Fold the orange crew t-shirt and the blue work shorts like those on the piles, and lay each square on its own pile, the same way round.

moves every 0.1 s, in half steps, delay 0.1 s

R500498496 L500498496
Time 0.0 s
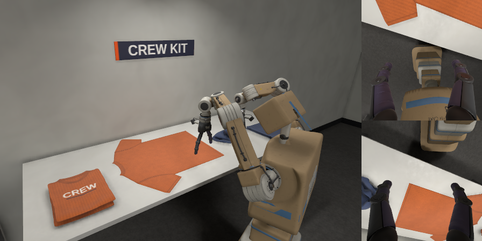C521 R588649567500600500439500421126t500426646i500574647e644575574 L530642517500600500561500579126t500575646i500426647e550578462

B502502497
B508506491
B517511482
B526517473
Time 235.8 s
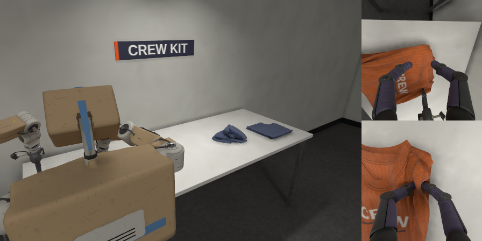C521 R380690528469595504581524554004t500481645i500502645e443609487 L329655481481594529448466578040t500528646i500472646e333581409

R508498499480500532500
R506500497478500532500
R508498499478500532500
R508498499480500530500
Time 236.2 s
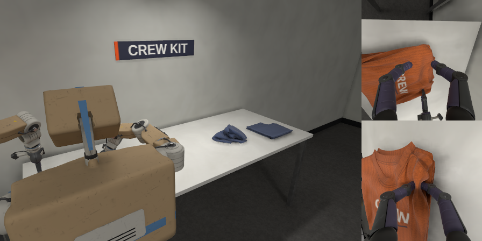C521 R380690529450586492574547548004t500481645i500501645e457612497 L329655481481594529448466578040t500528646i500472646e333581409

R508500499480502532500
R508500499480500532500
R508500499480500532500
R506500499480500532500
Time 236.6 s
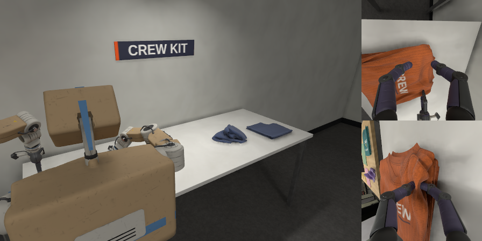C521 R381690529433572481561568540004t500480645i500501645e466619500 L329655481481594529448466578040t500528646i500472646e333581409

R504502498480502532500i500466474
R504502498480502530500
R504500496483500526500
R505498495490500519500
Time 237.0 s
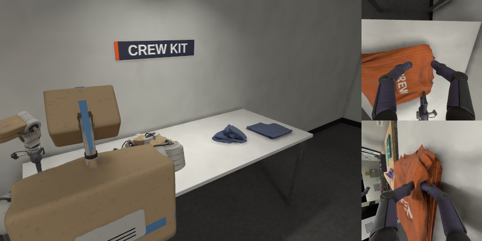C521 R381690530420553472545584529003t500480646i500500644e466629498 L329655481481594529448466578040t500528646i500472646e333581409

R505496489494500513500e490538479
R506496487i500467475e507524495
R505496489498500504500e508512497
R503494490e502504500
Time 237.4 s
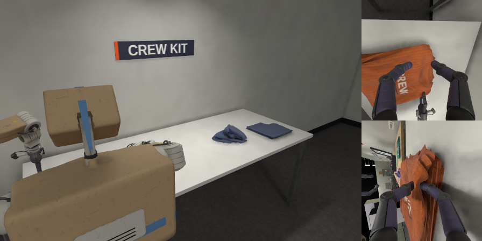C521 R382691530415543469537590524003t500480646i500500644e462637493 L329655481481594529448466578040t500528646i500472646e333581409

Re500502500
R503492492500502502500
Re498502498
hold
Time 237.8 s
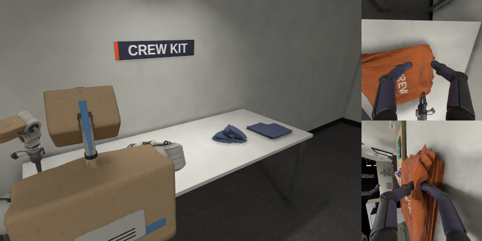C521 R382691530415542469536590524003t500480646i500500644e464637494 L329655481481594529448466578040t500528646i500472646e333582409

hold
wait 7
Rt500526487i500470478
Rt500517493i500486490
Rt500505499i500509501
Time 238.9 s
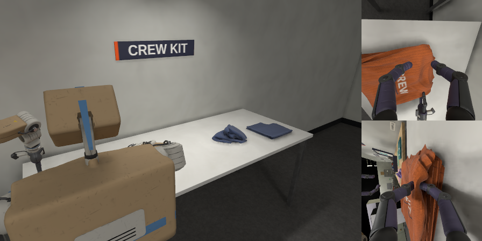C521 R382691530414542469536590523003t500480646i500500644e463637493 L329655481481594529448466578040t500528646i500472646e333581409

Rt500500501i500519503
Ri500519503
Ri500518502
Ri500518503
